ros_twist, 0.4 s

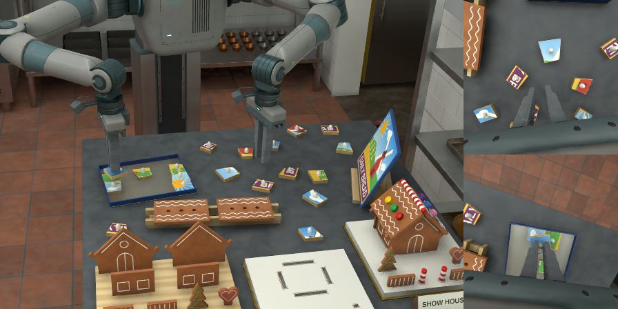R 608 -382 73, -1 0 -100, -100 4 1, 11. L 685 16 62, 0 -1 -100, -99 -11 0, 22. Base. Camera 2128 -719 1048, -78 35 -52, 39 92 3

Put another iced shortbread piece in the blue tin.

right_twist: {linear: {x: 0.095, y: -0.014, z: -0.029}, angular: {x: 0.01, y: 0.01, z: -0.50}}
right_gripper: {position: 0.008}
left_twist: {linear: {x: 0.047, y: 0.114, z: -0.025}, angular: {x: 0.00, y: -0.01, z: -0.04}}
left_gripper: {position: 0.022}
cmd_vel: {linear: {x: 0.000, y: 0.000}, angular: {z: 0.000}}
